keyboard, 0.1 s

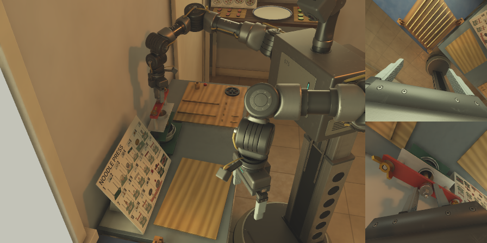R -145 909 1359, -1 100 -1, 56 0 -83, 38. L 143 697 570, 0 100 0, -31 0 95, 110. Base. Camera 1168, -2 61 79, 100 4 0

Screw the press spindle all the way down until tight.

R> z5
